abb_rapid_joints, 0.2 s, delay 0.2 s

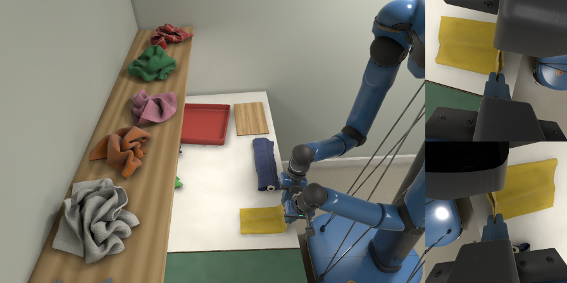R joints -35 3 109 1 -94 -56, 433 40 837, 24 19 -95, 97 0 25, 2. L joints -7 -6 120 12 -97 -81, 433 123 839, 24 -24 -94, -97 0 -24, 2. Torso joints 659. Base. Camera 630 775 1855, 6 -73 -68, -100 -1 -8
T_ROB_R: MoveAbsJ [-35.4,3.5,108.8,1.0,-94.4,-55.8], vmax, fine, tool0;
T_ROB_R: g_MoveTo 2.3;
T_ROB_L: MoveAbsJ [-7.3,-6.4,119.5,12.2,-97.2,-81.0], vmax, fine, tool0;
T_ROB_L: g_MoveTo 2.2;
Set_torso [658.7];
Set_base [0.0,0.0,0.0];

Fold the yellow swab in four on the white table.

T_ROB_R: MoveAbsJ [-35.1,3.9,108.2,1.2,-94.3,-56.0], vmax, fine, tool0;
T_ROB_R: g_MoveTo 0.2;
T_ROB_L: MoveAbsJ [-7.3,-6.0,118.9,12.3,-97.2,-81.0], vmax, fine, tool0;
T_ROB_L: g_MoveTo 0.0;
Set_base [8.9,0.0,0.0];
